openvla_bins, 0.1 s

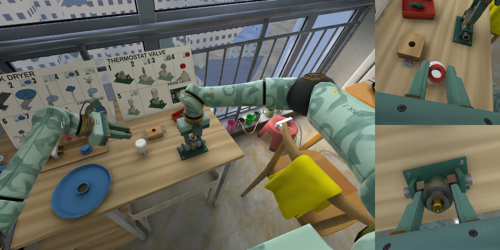R 21 58 652, 1 67 75, 92 -29 26, 41. L -223 29 589, 69 19 70, 43 67 -61, 25. Camera 595, 0 -67 -74

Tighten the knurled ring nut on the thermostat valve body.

128 128 128 128 128 128 72 128 128 128 128 128 128 0
